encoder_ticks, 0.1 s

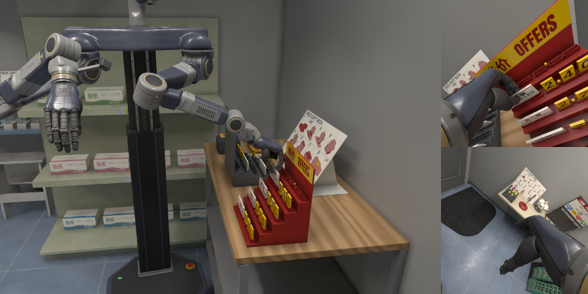R joints 44 80 -60 101 56 -96 44, 532 -193 414, 0 0 -100, 100 0 0, 96, tips 15 -12 123, 21 106 124, 4 106 125, -13 107 122, -28 104 102. L joints -38 79 121 112 -72 -20 7, 359 435 184, 2 17 -99, -11 -98 -17, 1, tips 14 -41 124, 23 -57 125, 6 -57 125, -10 -43 56, -22 -41 51. Torso joints 707. Base. Camera 1415 -47 700, -91 24 -35, 25 97 1
2545,2959,1368,3203,2685,951,2548,96,15,-12,123,21,106,124,4,106,125,-13,107,122,-28,104,102,1611,2950,3422,3322,1228,1821,2124,1,14,-41,124,23,-57,125,6,-57,125,-10,-43,56,-22,-41,51,707,0,0,2048

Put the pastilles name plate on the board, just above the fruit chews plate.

2545,2959,1368,3203,2685,951,2548,96,15,-12,123,21,106,124,4,106,125,-13,107,122,-28,104,102,1611,2935,3432,3311,1239,1828,2129,0,15,-50,121,23,-52,124,6,-53,123,-11,-42,56,-21,-41,52,707,0,0,2048
